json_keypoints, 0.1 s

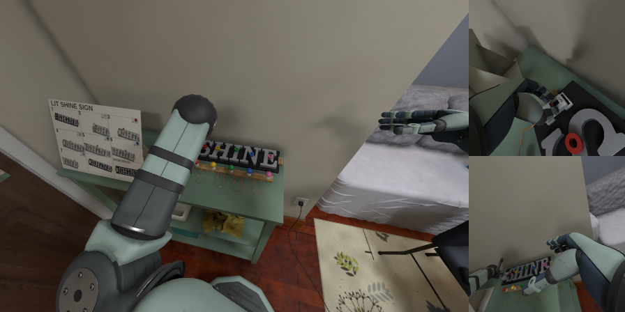R 487 -124 385, -1 95 -31, 96 -8 -26, 81, tips 13 -10 103, 18 89 104, 3 90 105, -11 90 102. L 559 482 39, 19 4 -98, 20 -98 0, 15, tips 13 -28 103, 19 -54 104, 5 -57 105, -8 -34 52. Base. Camera 127 36 558, 62 31 -72, 44 -90 0
{"right": {"points": [488.2, -238.6, 422.1, 439.0, -120.5, 398.2, 535.8, -128.4, 372.1], "thumb": [12.5, -10.3, 103.3], "index": [17.8, 89.0, 104.3], "middle": [3.3, 89.6, 105.3], "ring": [-10.6, 89.9, 102.2]}, "left": {"points": [535.7, 477.1, 157.0, 562.4, 464.3, 39.4, 555.3, 499.0, 39.3], "thumb": [13.4, -27.8, 103.0], "index": [19.4, -54.4, 104.3], "middle": [5.0, -57.3, 104.5], "ring": [-8.3, -33.9, 52.1]}, "base": [0.0, 0.0, 0.000]}

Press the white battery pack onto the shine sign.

{"right": {"points": [488.2, -238.6, 422.0, 439.1, -120.5, 398.2, 535.9, -128.3, 372.1]}, "left": {"points": [536.2, 476.7, 164.3, 561.2, 471.2, 46.6, 557.2, 491.1, 46.6], "thumb": [15.4, -46.8, 95.0], "index": [18.4, -44.4, 101.3], "middle": [5.0, -46.3, 100.5], "ring": [-8.3, -33.9, 50.5]}, "base": [0.0, -0.1, 0.000]}
